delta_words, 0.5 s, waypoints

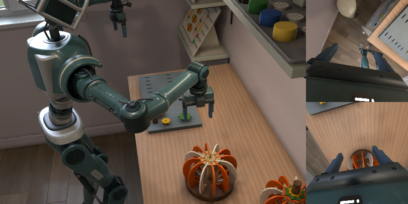R 117 847 1049, 0 100 0, 99 0 15, 89. L -242 795 1779, 0 100 0, 50 0 -87, 110. Base. Camera 1902, -4 59 81, 100 7 0

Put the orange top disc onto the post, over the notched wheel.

R left 60 down 26 away 94 ccw 55 L down 1 B500500500
